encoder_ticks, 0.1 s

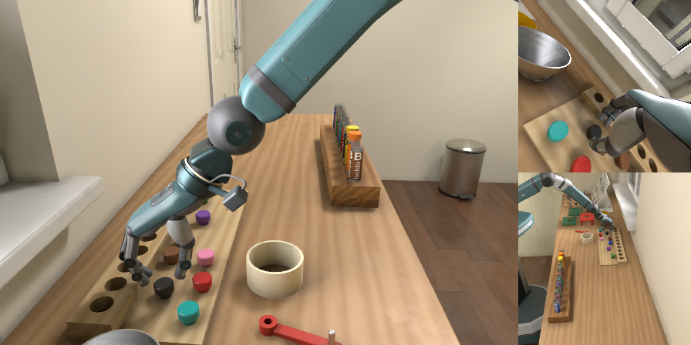R joints -37 57 79 7 0, 606 426 49, 0 0 -100, 80 60 0, 33, tips 15 24 124, 24 72 125, 6 71 125. Torso joints 687. Base. Camera 257 750 394, 46 -80 -39, -87 -50 -1
1630,2694,2945,2131,2048,33,15,24,124,24,72,125,6,71,125,687,0,0,2048

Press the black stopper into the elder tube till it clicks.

1630,2713,2939,2118,2049,34,15,23,125,24,72,125,6,71,125,687,0,0,2048
